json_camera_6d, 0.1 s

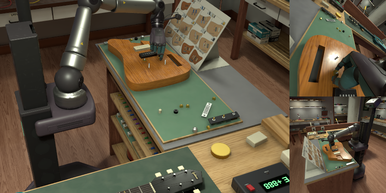R 76 -196 1831, -3 82 57, 7 57 -82, 8, tips 15 31 124, 15 62 126, 7 44 64, -10 42 57, -21 41 52. Base. Camera 1831, 2 -81 -58
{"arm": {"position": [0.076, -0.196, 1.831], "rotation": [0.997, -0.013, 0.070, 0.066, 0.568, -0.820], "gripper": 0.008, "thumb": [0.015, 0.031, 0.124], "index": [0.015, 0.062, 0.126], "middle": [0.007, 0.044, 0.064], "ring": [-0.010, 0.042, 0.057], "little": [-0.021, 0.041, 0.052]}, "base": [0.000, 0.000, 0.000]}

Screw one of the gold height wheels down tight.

{"arm": {"position": [0.077, -0.198, 1.829], "rotation": [0.933, -0.184, 0.308, 0.358, 0.536, -0.765], "gripper": 0.007, "thumb": [0.015, 0.031, 0.124], "index": [0.015, 0.062, 0.126], "middle": [0.007, 0.045, 0.064], "ring": [-0.010, 0.042, 0.056], "little": [-0.021, 0.042, 0.051]}, "base": [0.000, 0.000, 0.000]}
